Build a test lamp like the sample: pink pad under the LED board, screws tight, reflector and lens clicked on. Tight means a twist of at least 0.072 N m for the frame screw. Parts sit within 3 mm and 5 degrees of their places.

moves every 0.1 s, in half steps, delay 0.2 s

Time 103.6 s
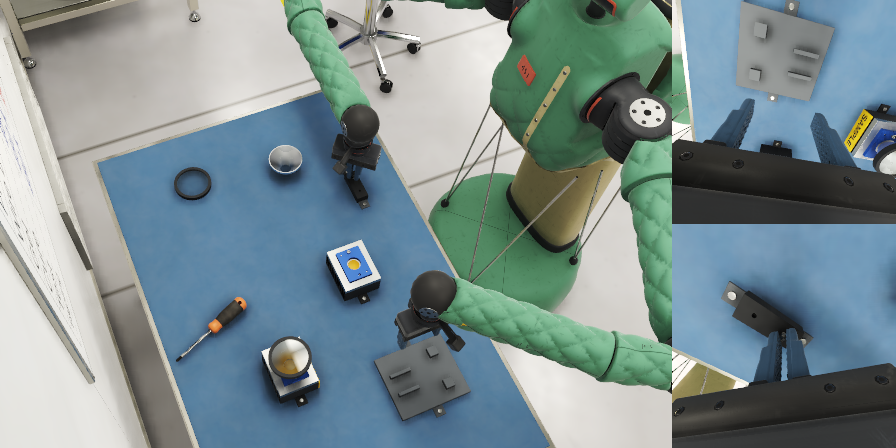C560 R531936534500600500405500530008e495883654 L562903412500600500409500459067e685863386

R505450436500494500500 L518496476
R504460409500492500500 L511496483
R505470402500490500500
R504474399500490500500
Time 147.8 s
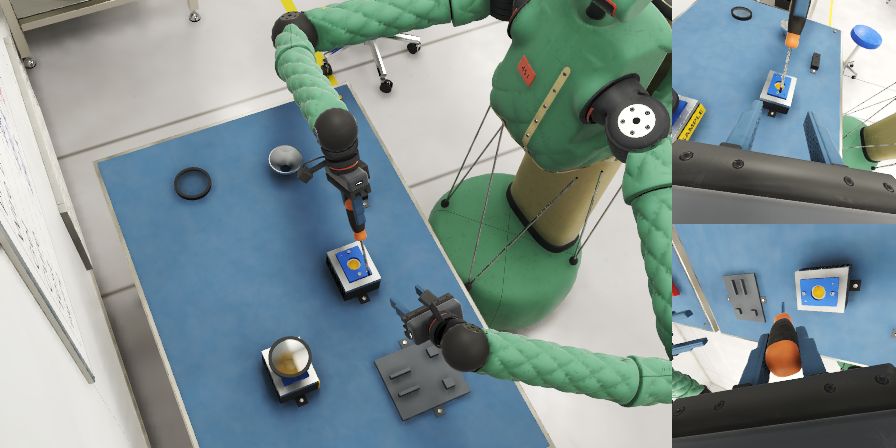C560 R529882471525588459453548574029e494886606 L553883428459555573587500549049e699883389

R511506481517424533500
R510506482517424533500
R510504482517428533500
R508504481515430531500
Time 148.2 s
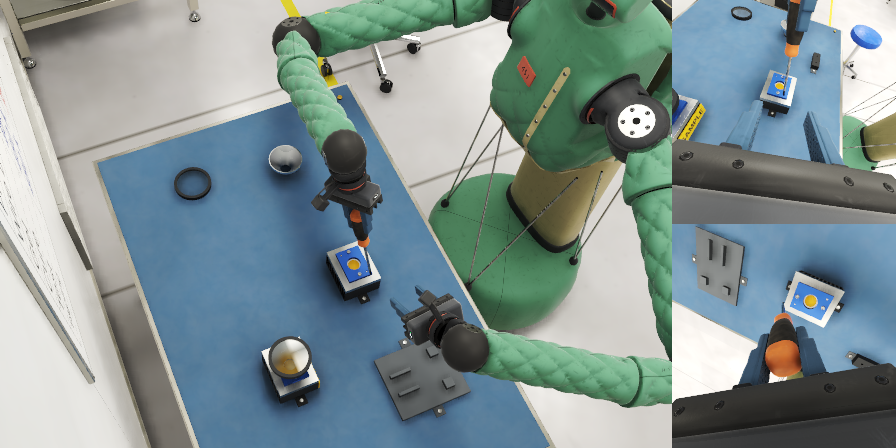C560 R532884466520596480416528546029e496877593 L553883427459555573587500549049e699883389

R507502482512440526500e514430449
R506502487509454521500e510416469 Le487504500
R501498496505476512500e507440482
hold
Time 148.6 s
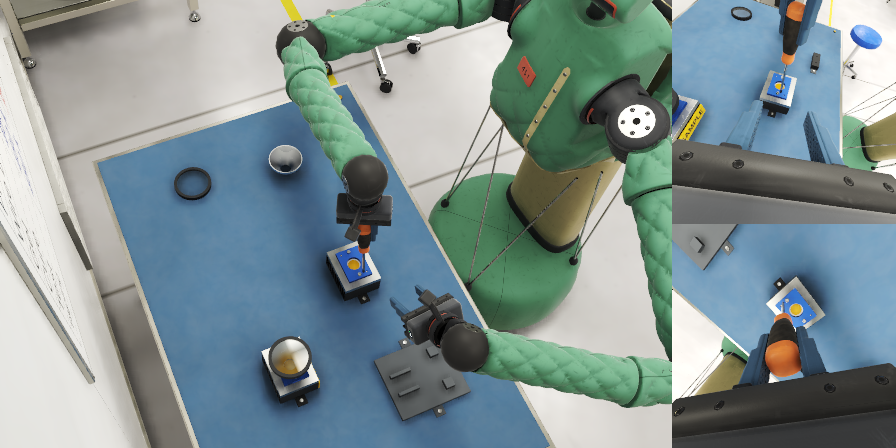C560 R533886462505600497400505502029e498865581 L553883428459555573587500549049e698883389

hold
hold
R502500501e505494488
R503504500e504486493
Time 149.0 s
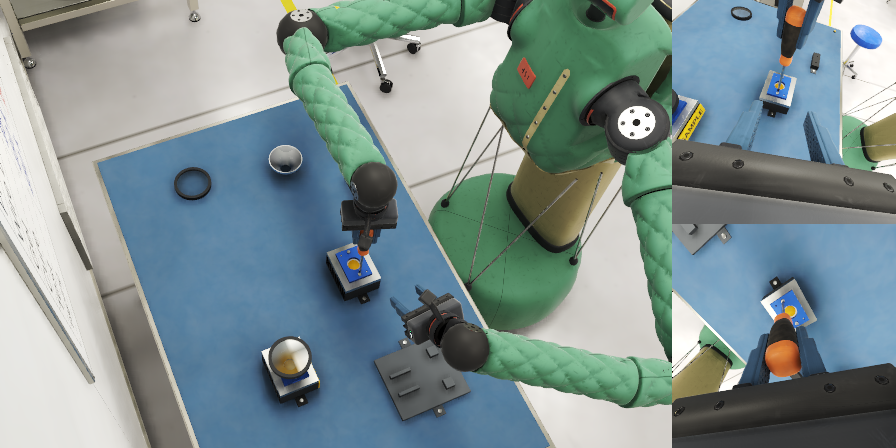C560 R533886461500600500400500492029e499856580 L553883428459555573587500549049e698883389

R502504501e504482493
R502504504e501488498
R502502504e502496494
hold
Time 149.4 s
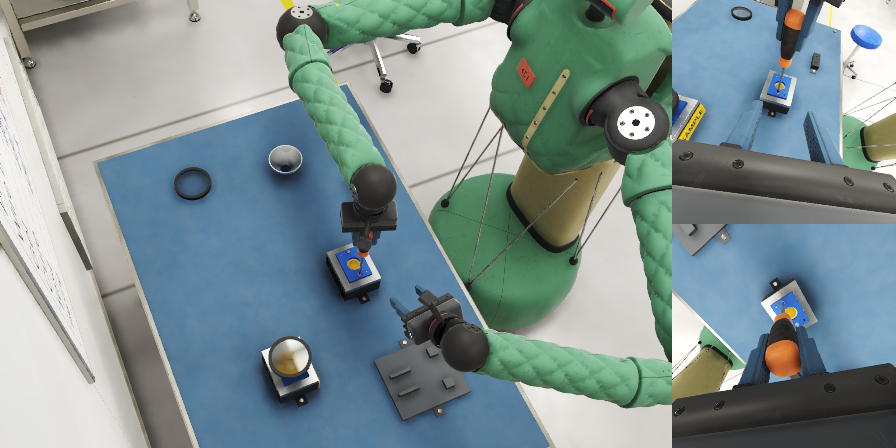C560 R533888460500600500400500492029e499853580 L553883427459555573587500549049e698883389

hold
hold
R500500503500544500500
R502502504499590502500
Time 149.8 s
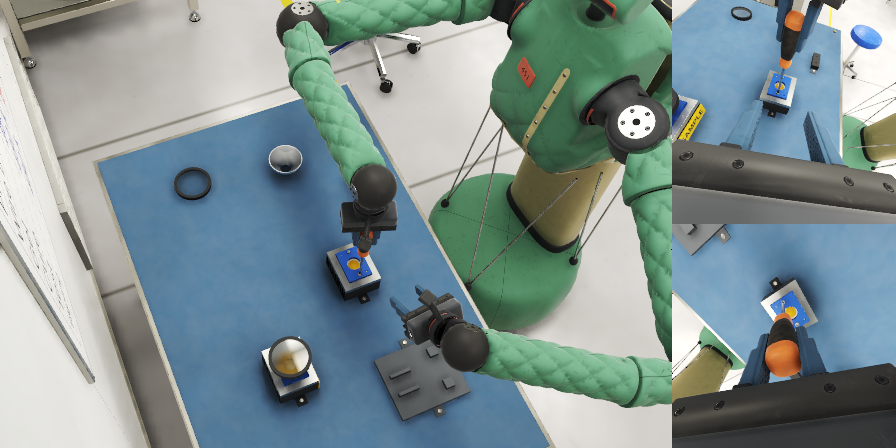C560 R533888461500600500400500492029e499851581 L553883428459555573587500549049e698883389

R503502505499616502500
R503502505499618502500
R503502503498616499500
R503504503498616499500
